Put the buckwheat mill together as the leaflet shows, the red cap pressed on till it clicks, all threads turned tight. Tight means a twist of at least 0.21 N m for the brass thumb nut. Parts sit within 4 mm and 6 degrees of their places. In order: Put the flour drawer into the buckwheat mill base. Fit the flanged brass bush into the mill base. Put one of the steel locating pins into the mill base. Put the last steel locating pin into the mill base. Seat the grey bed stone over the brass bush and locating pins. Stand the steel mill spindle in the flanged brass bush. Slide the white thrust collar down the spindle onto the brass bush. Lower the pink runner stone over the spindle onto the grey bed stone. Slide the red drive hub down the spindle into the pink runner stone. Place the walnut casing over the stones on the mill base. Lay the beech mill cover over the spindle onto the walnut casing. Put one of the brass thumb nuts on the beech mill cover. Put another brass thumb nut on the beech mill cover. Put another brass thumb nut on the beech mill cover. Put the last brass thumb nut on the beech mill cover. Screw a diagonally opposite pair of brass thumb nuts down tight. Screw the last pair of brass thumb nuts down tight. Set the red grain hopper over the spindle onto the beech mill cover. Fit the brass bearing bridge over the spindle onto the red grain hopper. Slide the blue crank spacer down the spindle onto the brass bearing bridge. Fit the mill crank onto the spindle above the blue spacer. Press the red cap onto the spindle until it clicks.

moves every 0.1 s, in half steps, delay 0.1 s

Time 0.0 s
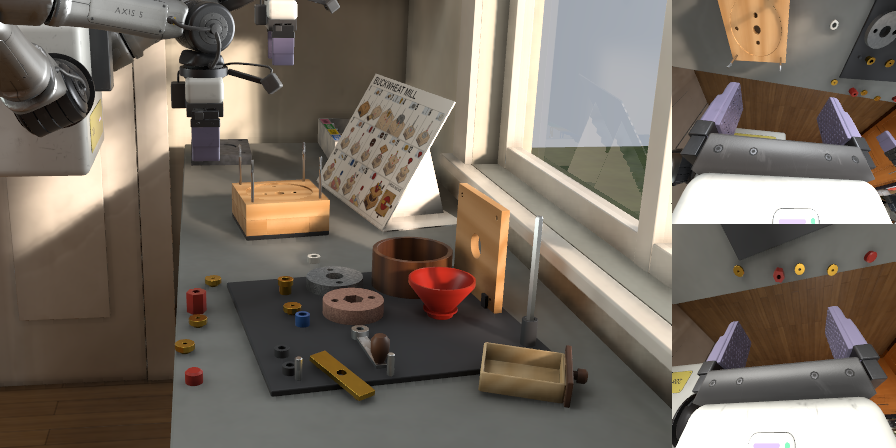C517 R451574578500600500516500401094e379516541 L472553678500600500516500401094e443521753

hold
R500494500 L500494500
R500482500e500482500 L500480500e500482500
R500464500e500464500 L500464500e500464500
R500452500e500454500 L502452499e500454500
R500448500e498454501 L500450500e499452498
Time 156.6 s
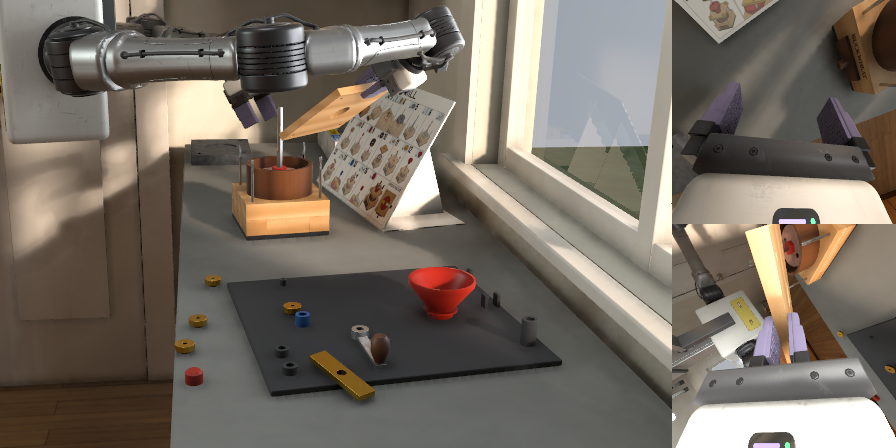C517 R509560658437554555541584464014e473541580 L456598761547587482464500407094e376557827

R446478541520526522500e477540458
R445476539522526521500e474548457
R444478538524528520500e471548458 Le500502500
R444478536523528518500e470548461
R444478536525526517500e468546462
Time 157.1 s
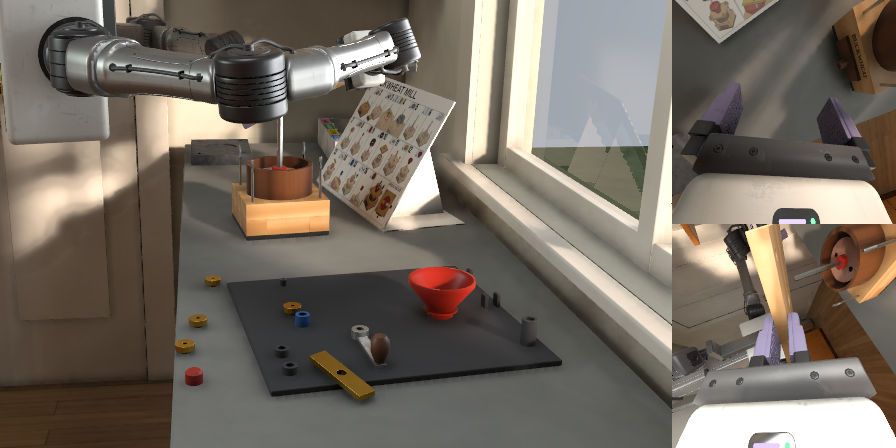C517 R494555669447532578519595474014e466551569 L456598761547587482464500407094e376558827

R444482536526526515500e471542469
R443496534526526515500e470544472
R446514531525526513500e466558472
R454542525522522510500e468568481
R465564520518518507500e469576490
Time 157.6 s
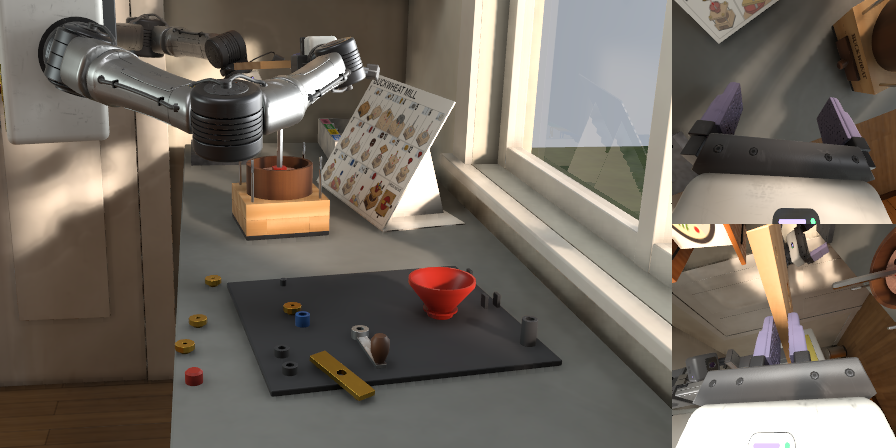C517 R479555678465508593503600493014e458565563 L456598761547586482464500407094e376557827

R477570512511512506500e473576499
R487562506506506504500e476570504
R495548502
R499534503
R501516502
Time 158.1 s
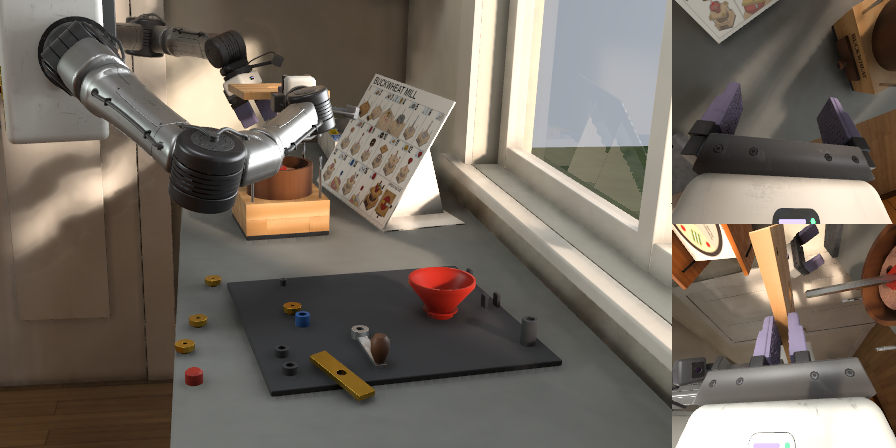C517 R475571681472501596500600499014e453579563 L456598761547587482464500407094e376558827

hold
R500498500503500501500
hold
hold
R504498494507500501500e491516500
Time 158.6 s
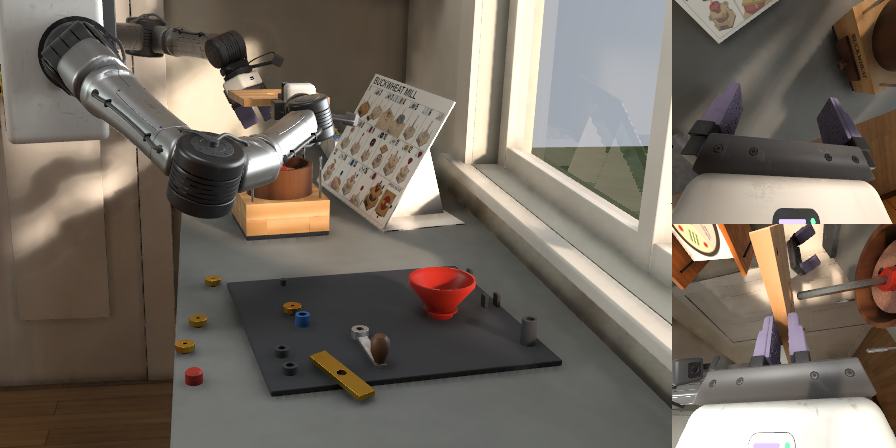C517 R475572681472501596500600499014e453579563 L456598761547587482464500407094e376558827

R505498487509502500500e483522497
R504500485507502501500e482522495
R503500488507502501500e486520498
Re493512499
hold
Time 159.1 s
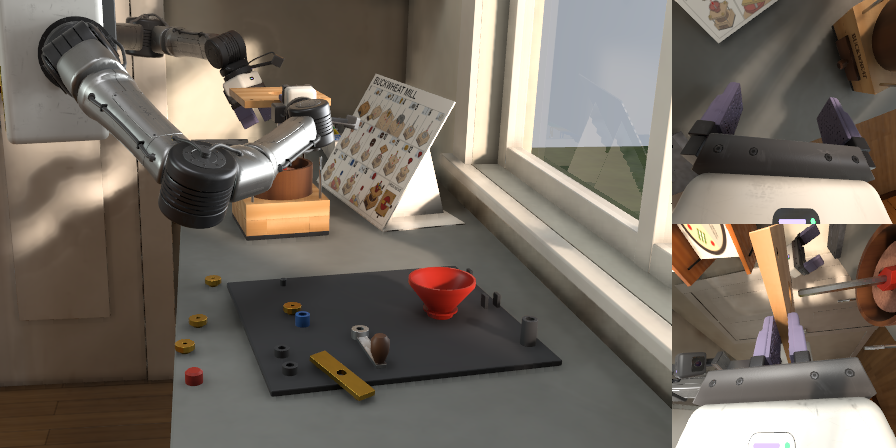C517 R476572678473496596499600505014e450583562 L456598761547587482464500407094e376558827

hold
R500498500
R500502500
R500518500e491522504
R500538500e483540510
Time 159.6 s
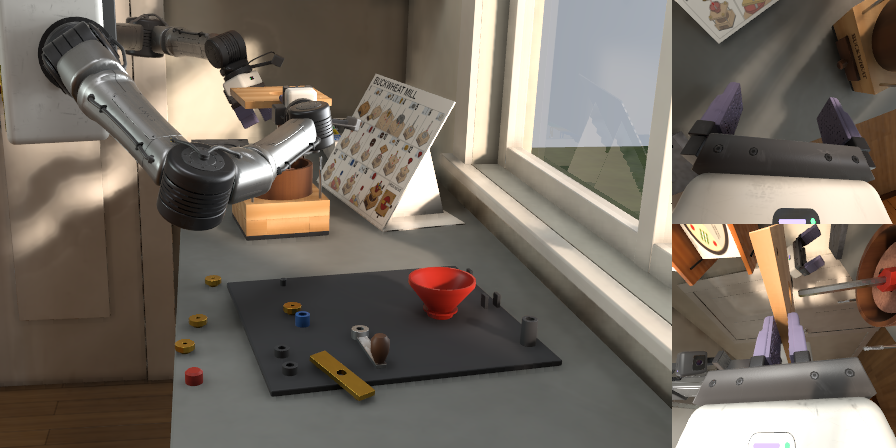C517 R476574678473496596500600504014e449585562 L456598761547586482464500407094e376558827

R500558500e474558516
R500572500e468570521
R500574500501500502500e466568522
R499564503e472550517
R501548502
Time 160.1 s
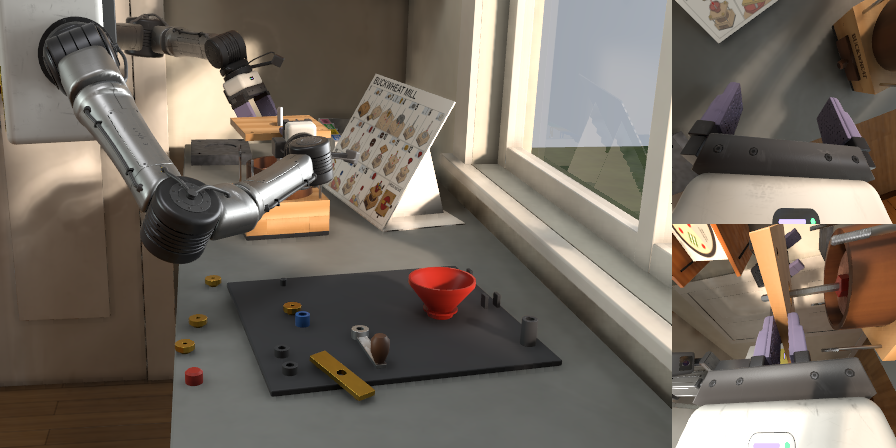C517 R476591677473496596499600504014e442599566 L456598761547587482464500407094e376558827

R500532500
R500516500
hold
hold
hold
hold
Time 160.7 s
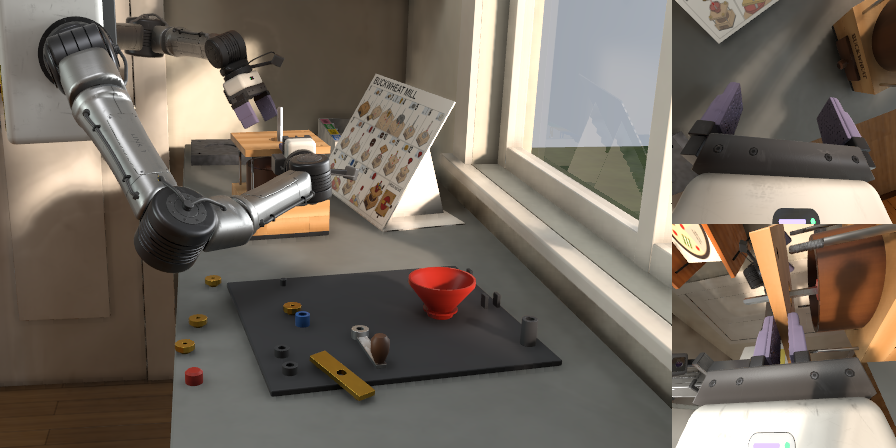C517 R476596678473496596499600504014e440602567 L456598761547586482464500407094e376558827

R502502499503500501500
R502506499
R500510500
R500510500
R500508500
R500508500
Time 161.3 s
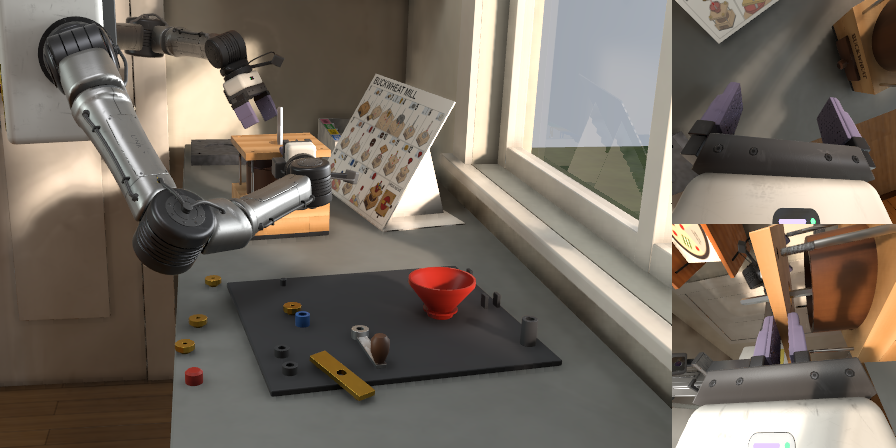C517 R476598677473495596499600504014e440603568 L456598761547587482464500407094e376558827

R500518500
R500528500
R500528500
R501520502
R501510502
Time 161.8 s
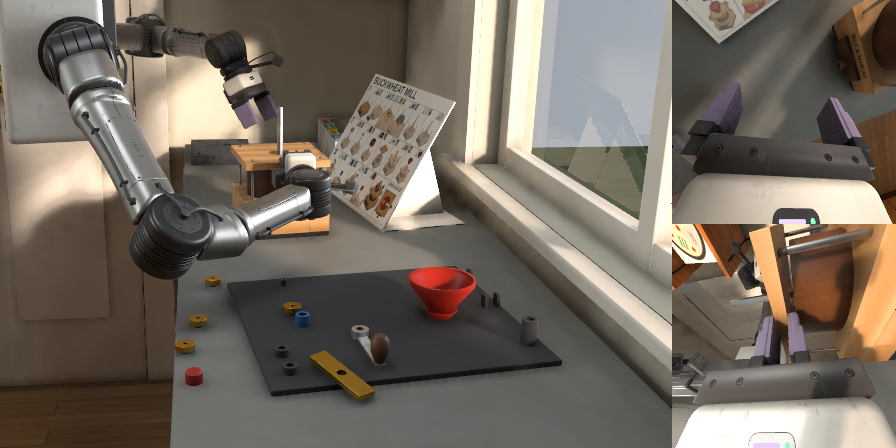C517 R476604677473495596499600504014e438606569 L456598761547587482464500407094e376558827

R500502500
hold
hold
R500500500500500500512
hold
hold
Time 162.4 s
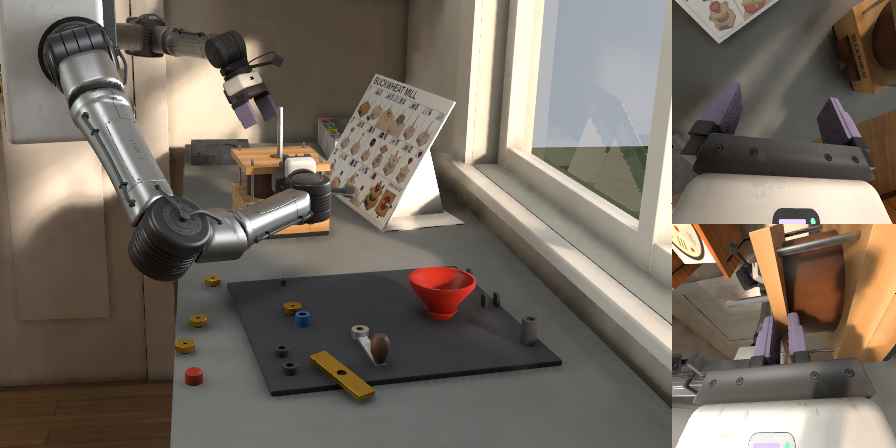C517 R476605677473496596499600504014e438606569 L456598761547586482464500407094e376558827

hold
hold
hold
R504500489
R509502470
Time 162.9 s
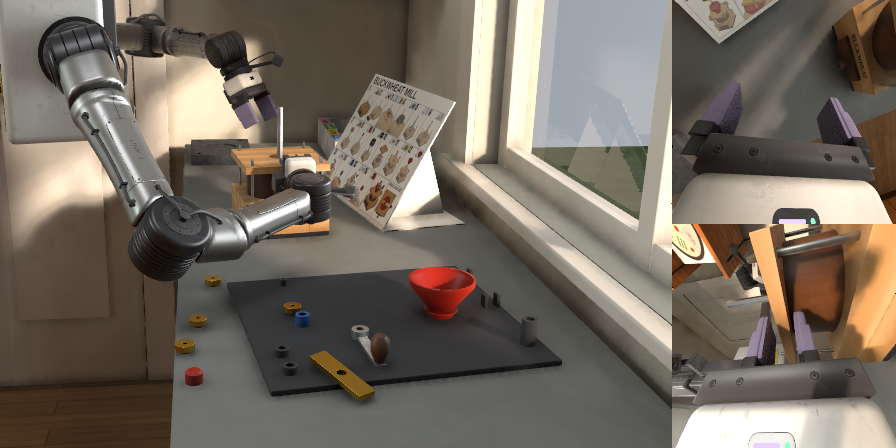C517 R476605677473495596499600505026e438606569 L456598761547586482464500407094e376558827

R512502458
R512502458
R510498463497498499524
R505492467490494498500
R501492462482490495500
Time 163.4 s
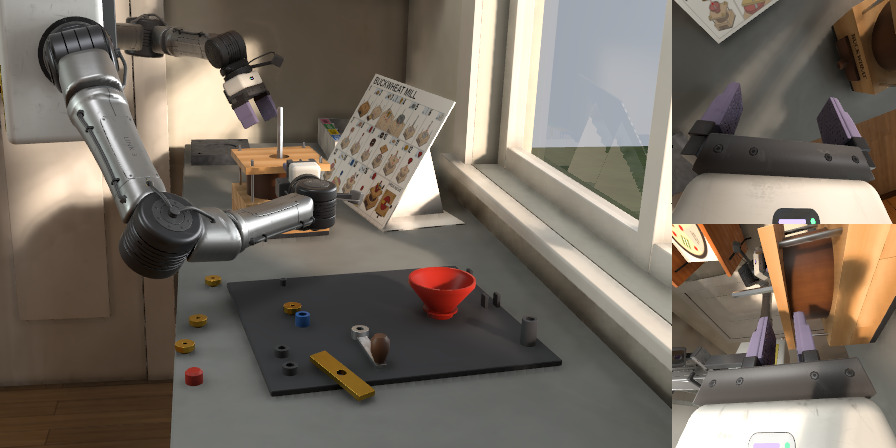C517 R479605667472497596499600503026e436601563 L456598761547586482464500407094e376558827

R501500452476484491500
R500508441471482489500
R500512436468482488500
R500516436469480485500
R500518436469480485500
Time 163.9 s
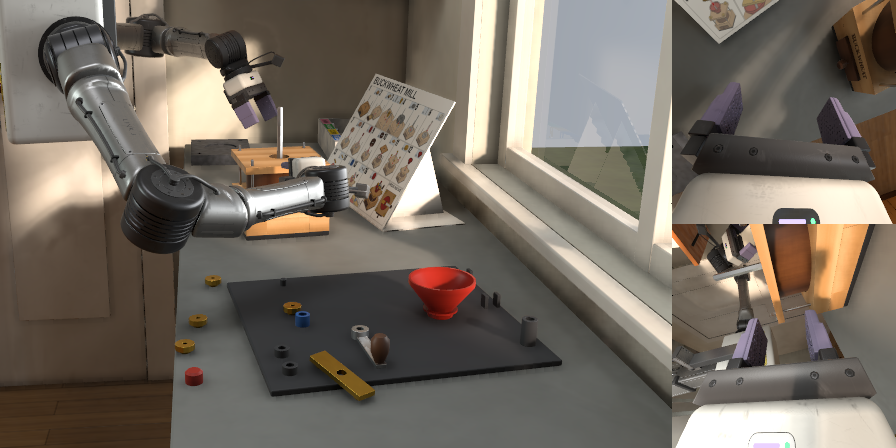C517 R479606653460523589510597479050e439587555 L456598761547586482464500407094e376558827

R502518436471480484500
R502518436471480484500
R502518436472480482500
R504518435471480480500
R503518433473480479500
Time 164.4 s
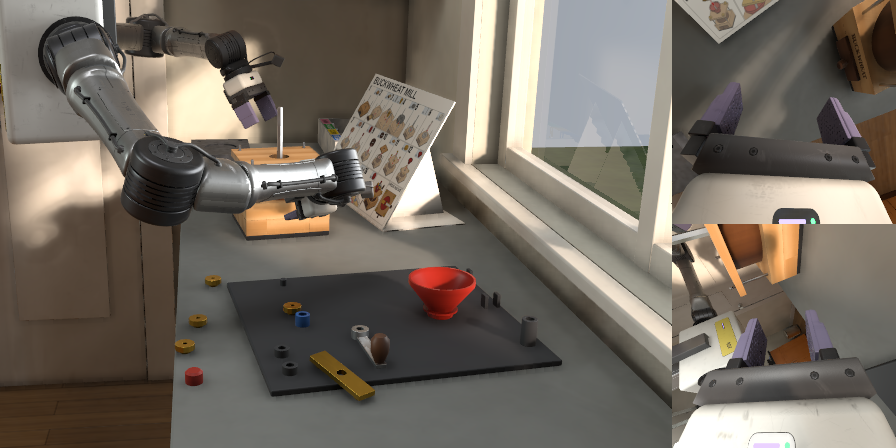C517 R479611636451551571530586459050e439576551 L456598761547586482464500407094e376558827

R503518433473480479500
R503518433473482479500
R504516435475482478500
R504516435477480477500
R506516434478480475500
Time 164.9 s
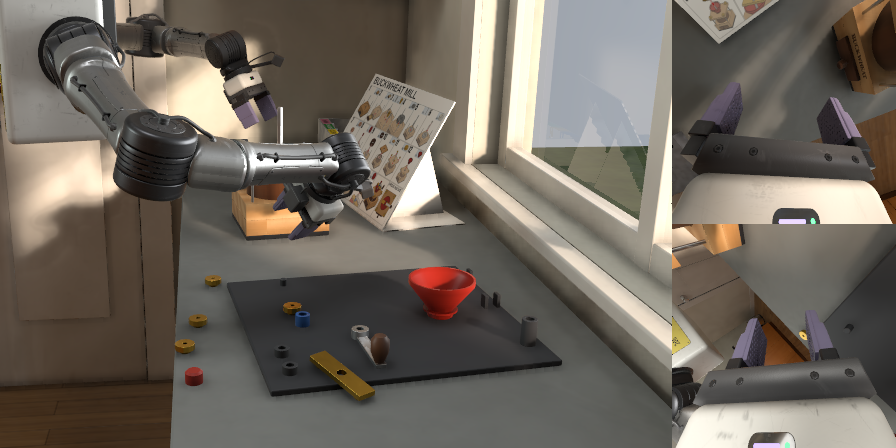C517 R480615618453575547553567447050e437566547 L456598761547586482464500407094e376558827

R506516434478480475500
R506516434478480475500
R508516435479482472500
R508514435481482471500
R508514433482480473500
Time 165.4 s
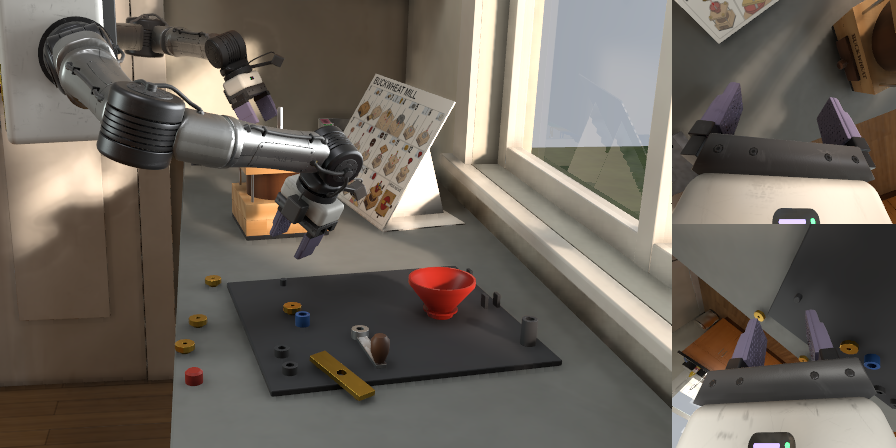C517 R482620601467591524575541448050e433553543 L456598761547586482464500407094e376558827

R508514433482480473500
R509516437485482472500
R508516440485484472500
R507516447489484474500
R507516456490486478500
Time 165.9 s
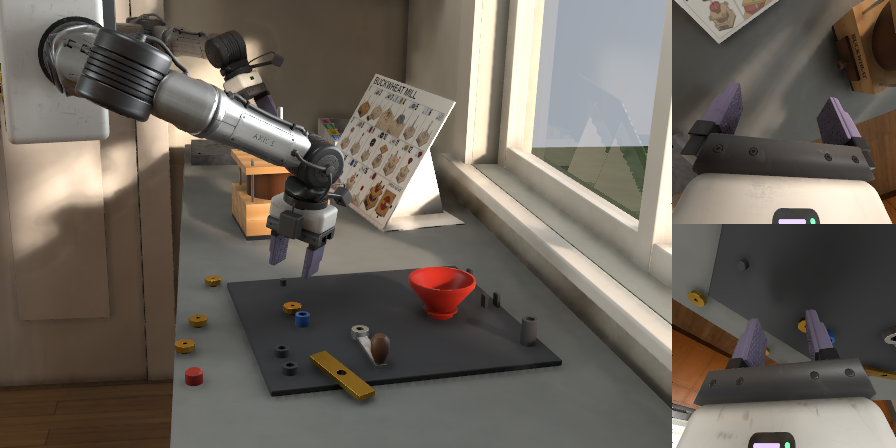C517 R484624584489599505590513458050e429537542 L456598761547586482464500407094e376558827

R505518467493490484500
R503518477495494489500
R501514487497496493500
hold
R500502500
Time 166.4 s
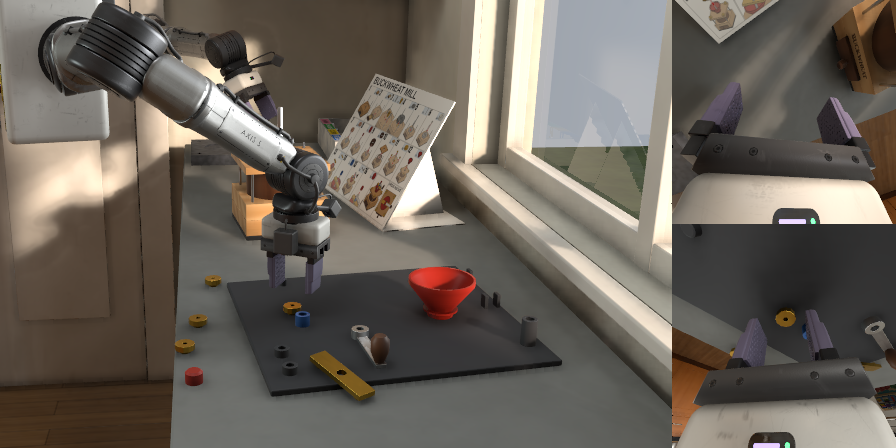C517 R485628577500600500594500465050e429534542 L456598761547586482464500407094e376558827

hold
hold
R500514500
R500528500
R500534500
R500532500
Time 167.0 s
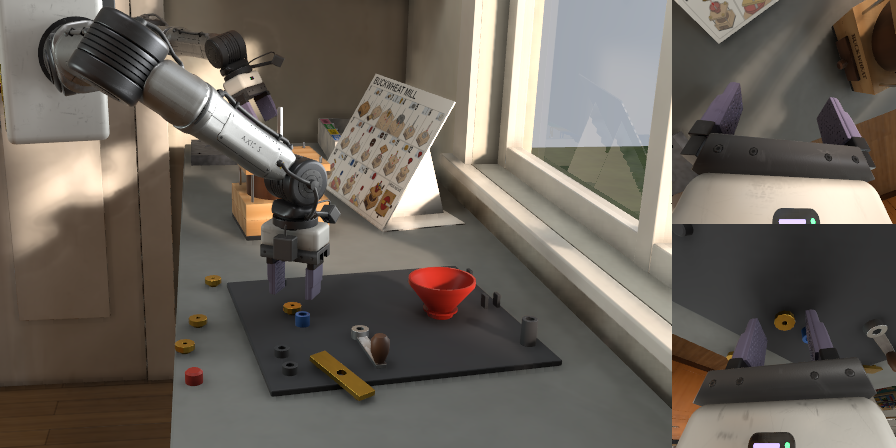C517 R485632577500600500594500465050e430538542 L456598761547586482464500407094e376558827

R500526500
R500520500
R500510500
hold
hold
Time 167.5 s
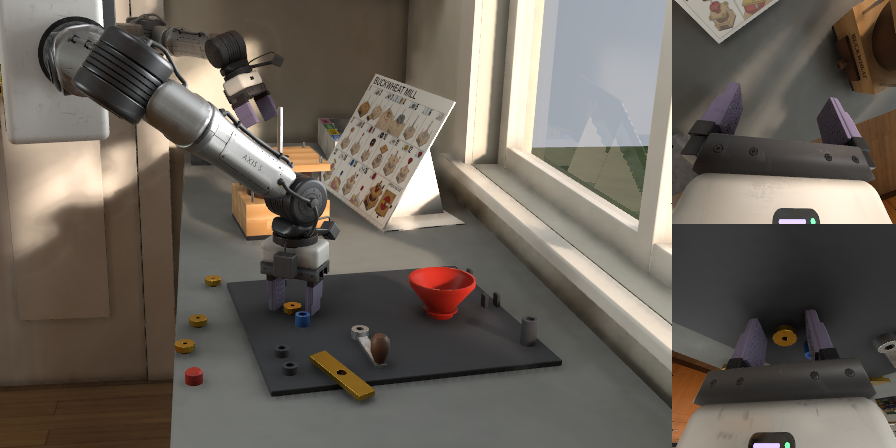C517 R485637577500600500594500465050e430541542 L456598761547586482464500407094e376558827

R500500500500500500460
R500500500500500500460
R500500500500500500460
hold
R500500500500500500460
R500500500500500500461
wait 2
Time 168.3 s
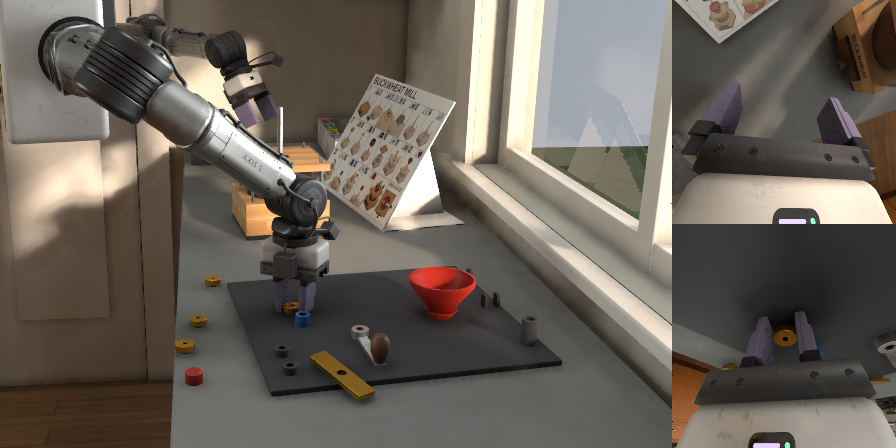C517 R485637577500600500594500465027e430541542 L456598761547586482464500407094e376558827

hold
hold
R501482502
R501462508
R507452530500502500500
R512452556500506500500
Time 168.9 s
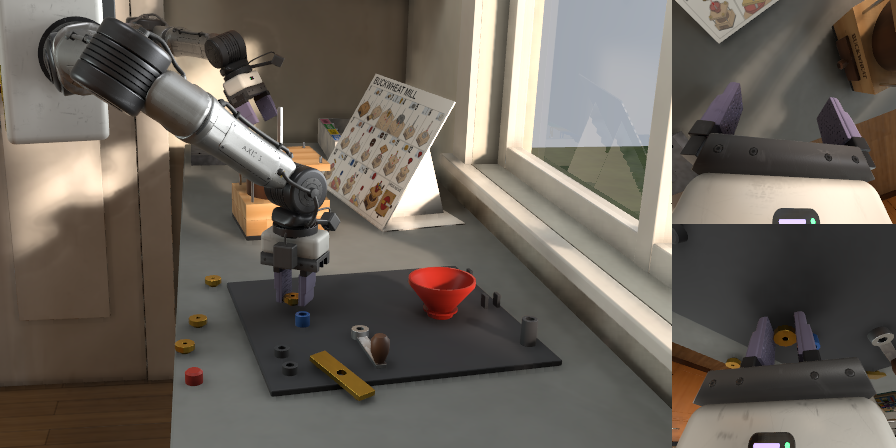C517 R485631580500600500593500464027e430538542 L456598761547586482464500407094e376558827

R517456582501508502500
R520458599500508500500
R520462605500508500500
R520464605500508500500
R518464606500508500500e548616544
